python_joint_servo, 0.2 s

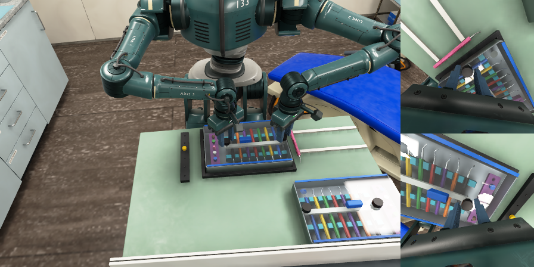R joints 83 14 -104 109 78 -78 -122, 332 10 912, 0 0 -100, 64 -77 0, 32. L joints 77 58 -101 132 -110 78 122, 312 202 913, 0 -1 -100, 71 -70 0, 32. Torso joints 456. Base. Camera 995 27 1647, -68 -11 -72, -7 99 -8
right.servo_j([1.442, 0.236, -1.811, 1.906, 1.359, -1.359, -2.127])
right.gripper.move(0.032)
left.servo_j([1.344, 1.017, -1.760, 2.297, -1.914, 1.365, 2.122])
left.gripper.move(0.032)
torso.move(0.456)
base.move(0.000, 0.000, 0.000)

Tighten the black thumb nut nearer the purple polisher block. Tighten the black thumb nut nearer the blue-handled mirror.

right.servo_j([1.441, 0.236, -1.810, 1.907, 1.358, -1.360, -2.123])
left.servo_j([1.344, 1.018, -1.761, 2.297, -1.914, 1.364, 2.117])
